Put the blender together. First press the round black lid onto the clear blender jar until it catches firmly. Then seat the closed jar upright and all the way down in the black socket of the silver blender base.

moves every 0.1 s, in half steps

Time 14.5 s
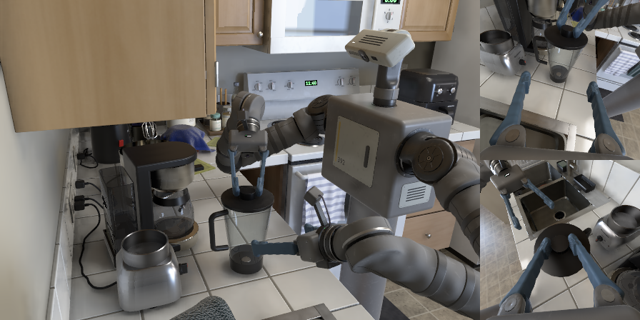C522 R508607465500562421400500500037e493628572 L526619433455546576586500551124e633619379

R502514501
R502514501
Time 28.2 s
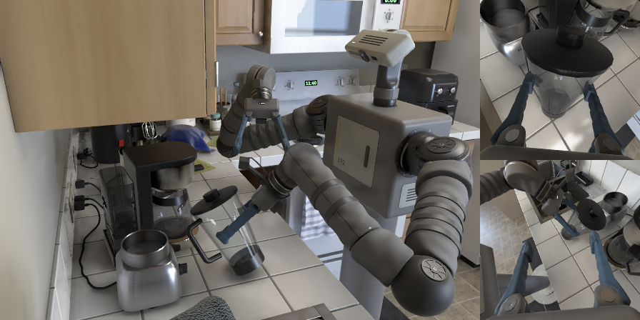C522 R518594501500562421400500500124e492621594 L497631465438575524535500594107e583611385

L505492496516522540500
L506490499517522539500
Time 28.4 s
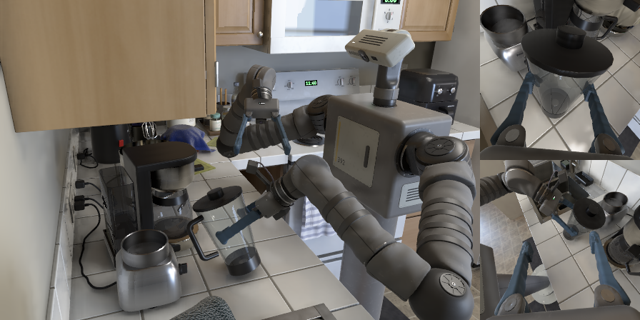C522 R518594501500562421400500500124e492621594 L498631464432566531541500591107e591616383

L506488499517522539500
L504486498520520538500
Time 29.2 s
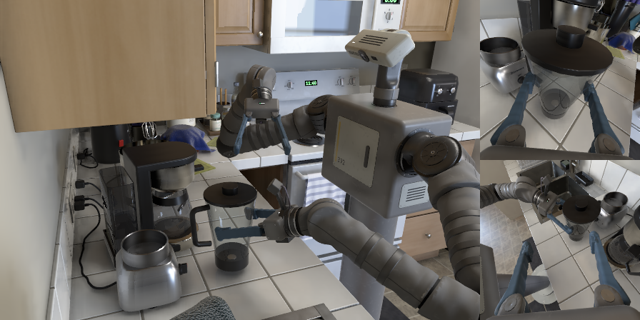C522 R518594501500562421400500500124e492621594 L499628464423535553557500582107e614626381

hold
hold
hold
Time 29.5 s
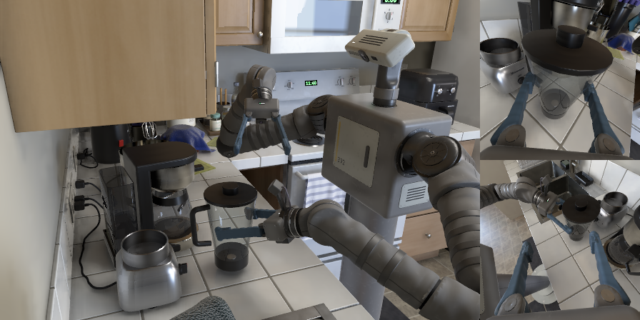C522 R518594501500562421400500500124e492621594 L499628464423534553557500582107e615626382

L494474498500498500500
L487450494502496501500
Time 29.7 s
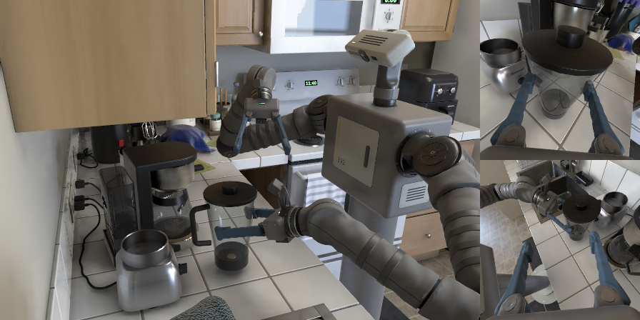C522 R518594501500562421400500500124e492621594 L498626464423534553556500583107e614626381

L479420488502492501500
L474400485501490503500
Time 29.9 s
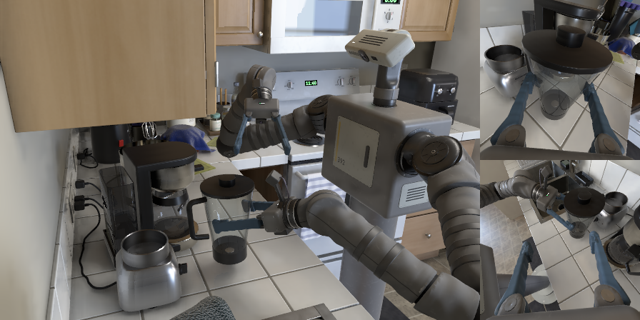C522 R518594501500562421400500500124e492621594 L497620463421534552555500584107e612625381

L469386481501488503500
L465380480501486503500
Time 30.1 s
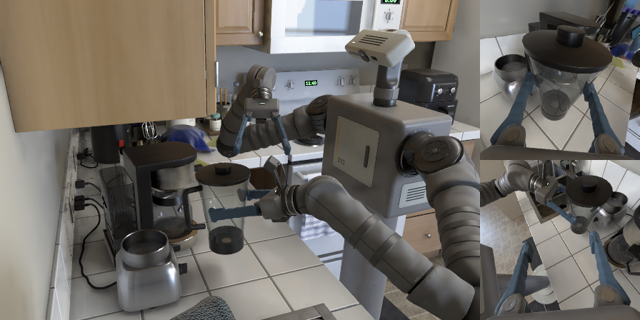C522 R518594501500562422400500500124e492621594 L494611461420534549552500585107e608622381

L457382475501486503500
L446392470501484503500
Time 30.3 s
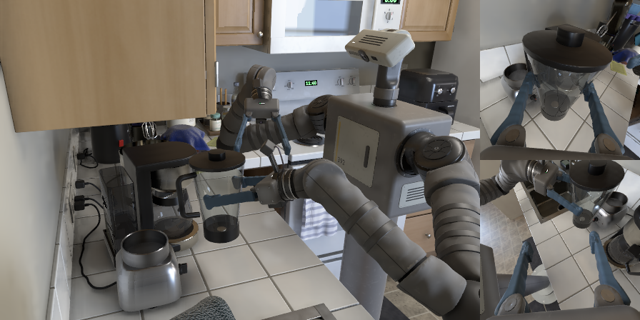C522 R518594501500562422400500500124e492621594 L491602459418534546549500587107e602619380

L428412460501484503500
L414434452501482503500
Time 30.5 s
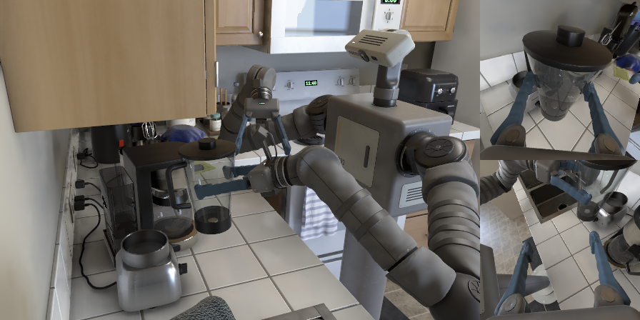C522 R518594501500562422400500500124e492621594 L485595456416534542545500589107e596615381

L401460446501482503500
L395480444501482503500
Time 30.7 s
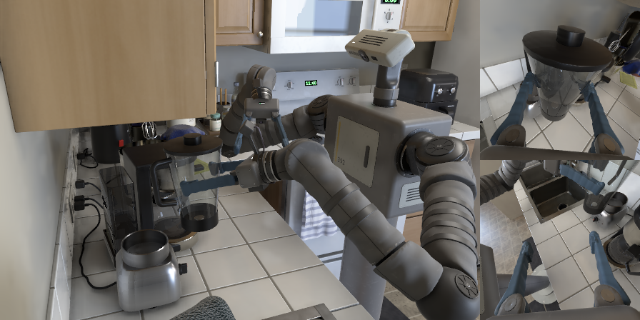C522 R518594501500562422400500500124e492621594 L477592452414533538540500592107e591613382

L397496448501484503500
L402502452499488502500
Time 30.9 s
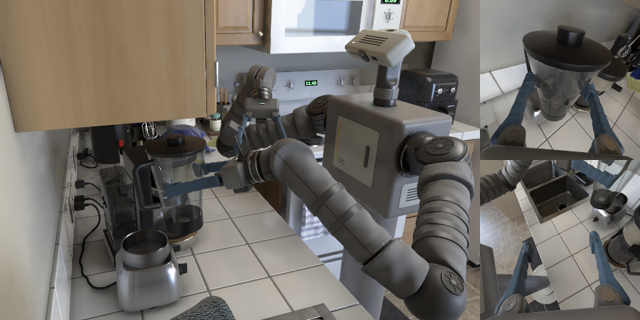C522 R518594501500562422400500500124e492621594 L468592448412533534536500593107e586613384

L413508457500490500500
L420510461
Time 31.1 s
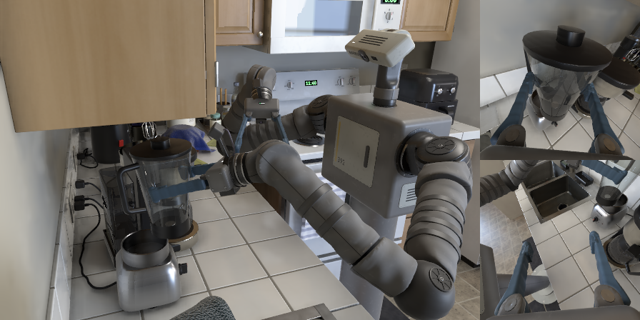C522 R518594501500562422400500500124e492621594 L461593445412534532534500594107e582613386

L425510465
L431510469499496502500
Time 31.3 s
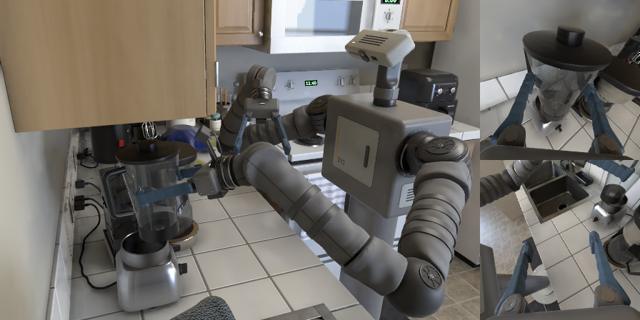C522 R518594501500562422400500500124e492621594 L455593442411534532533500594107e579612388

L449508479
hold
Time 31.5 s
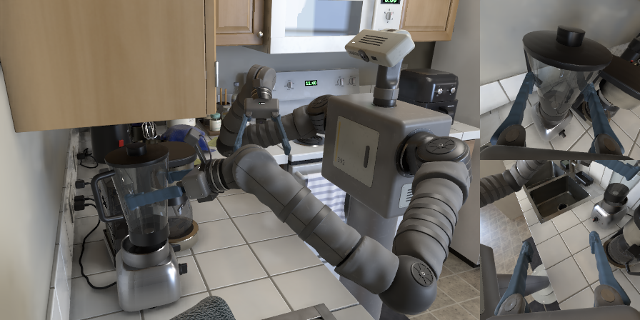C522 R518594501500562422400500500124e492621594 L451594441411534531533500595107e576612389

hold
hold
